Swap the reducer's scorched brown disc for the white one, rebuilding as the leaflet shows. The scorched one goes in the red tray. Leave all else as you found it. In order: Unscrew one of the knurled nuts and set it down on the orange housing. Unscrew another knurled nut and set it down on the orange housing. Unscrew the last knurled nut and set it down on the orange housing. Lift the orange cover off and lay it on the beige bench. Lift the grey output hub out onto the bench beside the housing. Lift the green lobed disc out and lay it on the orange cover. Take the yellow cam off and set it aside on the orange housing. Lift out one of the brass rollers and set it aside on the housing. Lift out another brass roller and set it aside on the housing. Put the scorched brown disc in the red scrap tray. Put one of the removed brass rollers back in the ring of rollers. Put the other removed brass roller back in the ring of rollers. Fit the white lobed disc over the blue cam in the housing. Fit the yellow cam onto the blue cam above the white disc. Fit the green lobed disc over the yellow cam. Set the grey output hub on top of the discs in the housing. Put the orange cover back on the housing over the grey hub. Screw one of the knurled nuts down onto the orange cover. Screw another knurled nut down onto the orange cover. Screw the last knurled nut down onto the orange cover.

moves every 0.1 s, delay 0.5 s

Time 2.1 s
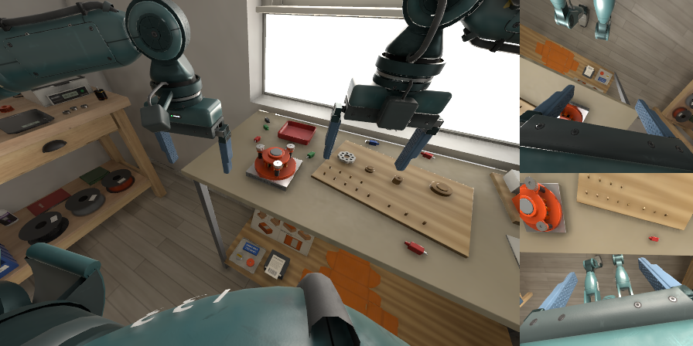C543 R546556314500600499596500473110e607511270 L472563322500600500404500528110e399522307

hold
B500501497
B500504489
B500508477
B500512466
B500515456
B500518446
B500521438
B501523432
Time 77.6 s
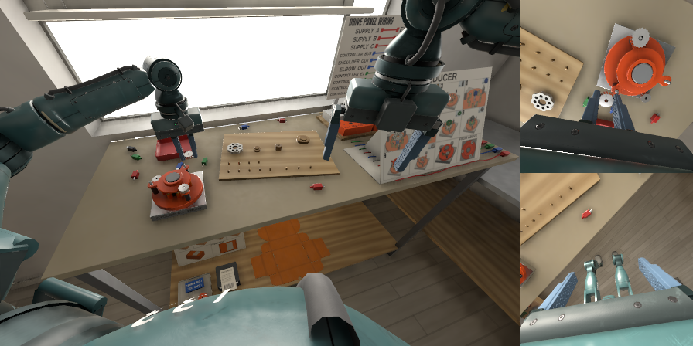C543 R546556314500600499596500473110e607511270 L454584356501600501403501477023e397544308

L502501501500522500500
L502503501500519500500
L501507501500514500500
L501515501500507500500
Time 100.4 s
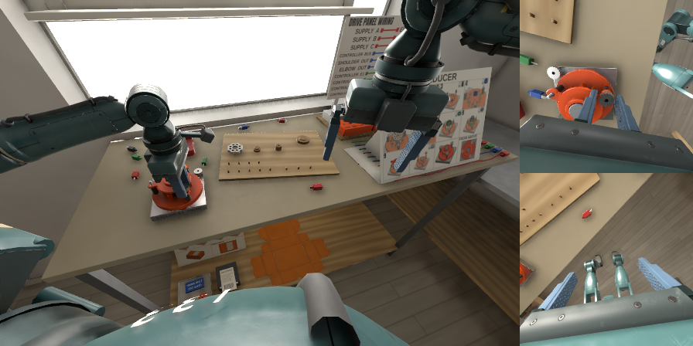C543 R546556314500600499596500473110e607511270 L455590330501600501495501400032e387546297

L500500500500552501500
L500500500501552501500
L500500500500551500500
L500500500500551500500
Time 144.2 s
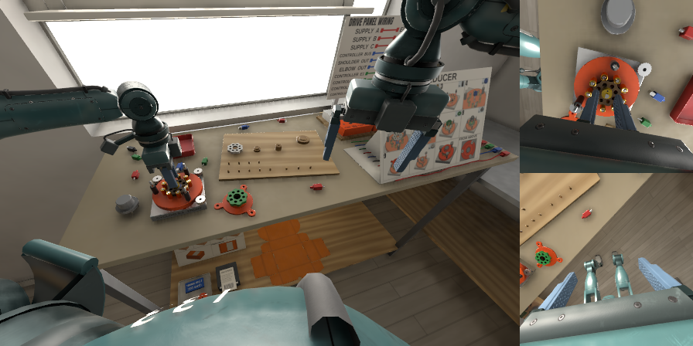C543 R546556314500600499596500473110e607511270 L445592339501600500473500596027e385530293

L500503500
hold
L500500500500500500490
hold
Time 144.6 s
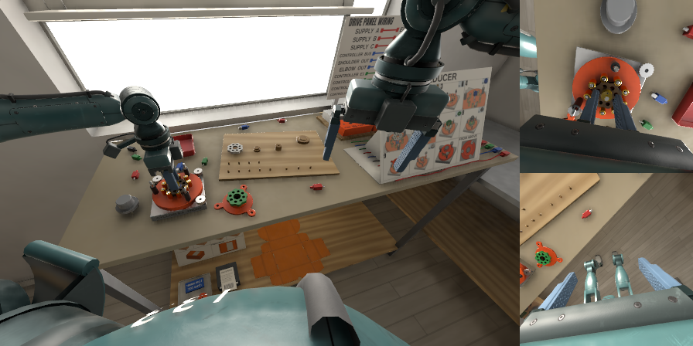C543 R546556314500600499596500473110e607511270 L445595339501600500473500596027e385531294

hold
L500500500500500500496
hold
hold
L500492500
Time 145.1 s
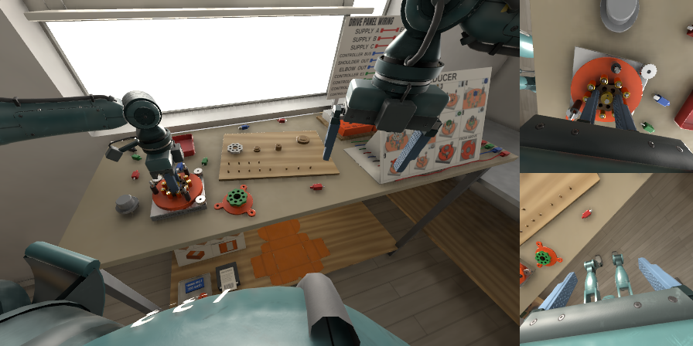C543 R546556314500600499596500473110e607511270 L445596340501600500473500596022e385531294

L500484500
L504482501
L509485503
L515491505
L520497507
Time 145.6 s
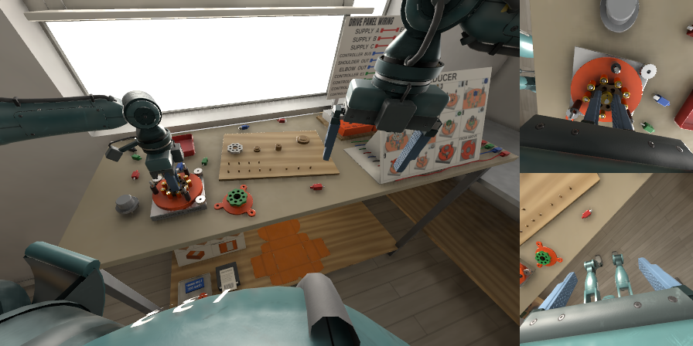C543 R546556314500600499596500473110e607511270 L445595340501600500473500596019e385531294

L522500507
L521502506e515491515
L515507505
L508512503
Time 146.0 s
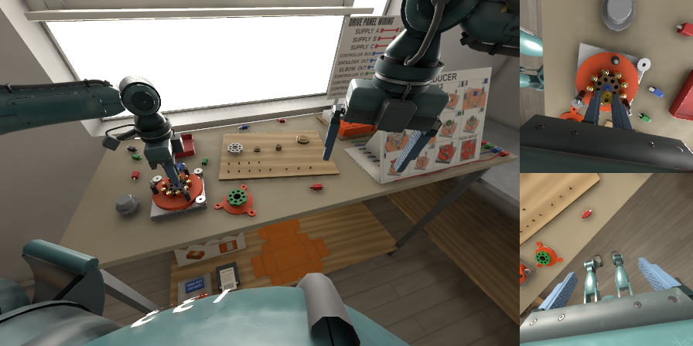C543 R546556314500600499596500473110e607511270 L448588341501600500473500596019e387528296

L503515501
L501515500
L500515500
L500513500500500500510
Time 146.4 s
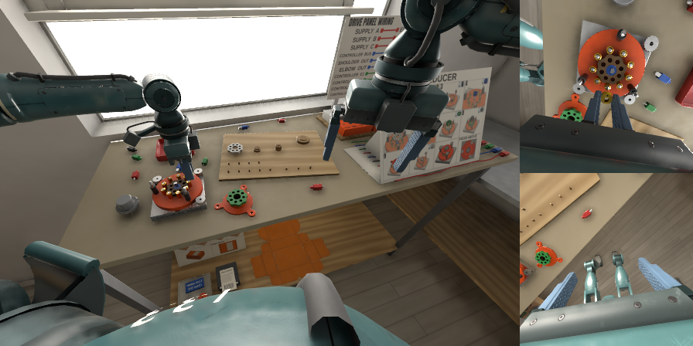C543 R546557314500600499596500473110e607511270 L457590343500600500473500596019e393526303

L500508500500500500508
hold
hold
hold
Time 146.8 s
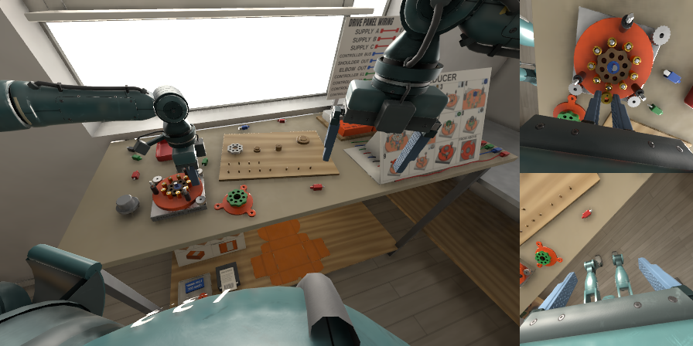C543 R546557314500600499596500473110e607511270 L458597343501600500473500596019e394528304

hold
L500488500
L500476500
L500471500
L500473500500499500492e499489496
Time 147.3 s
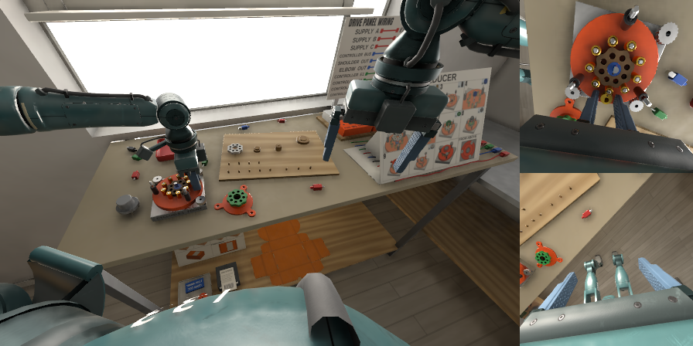C543 R546557314500600499596500473110e607511270 L458599343501600500473500596027e395528304

L499480499500494500500
L497487497500489500500
L496494494500483500500
L495498493500477500500
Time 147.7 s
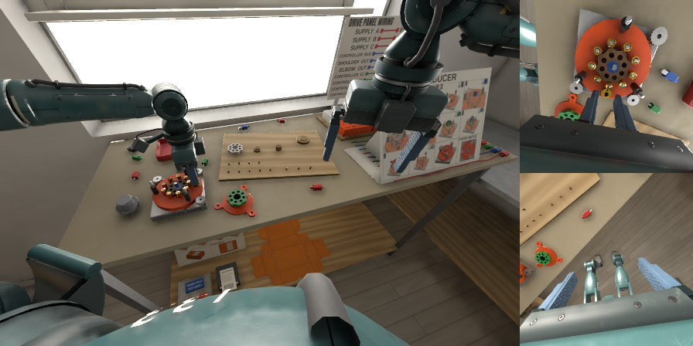C543 R546557314500600499596500473110e607511270 L458590343501600501473500596027e394526303

L494500491500469500500
L493500490499463500500e493500492
L494500491499466500500e494500493
L496501493500473500500e495501494
